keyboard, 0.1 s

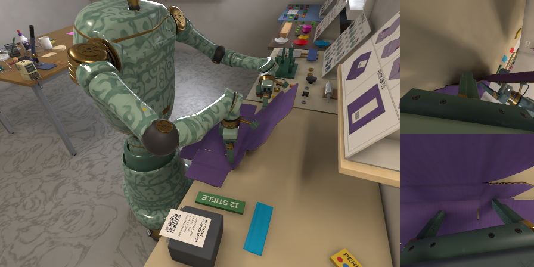R 86 604 644, 7 100 -2, -22 0 -98, 110. L 250 578 855, -16 66 -73, -16 -75 -64, 0. Base. Camera 1360, -4 63 78, 100 7 0

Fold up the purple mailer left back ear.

-
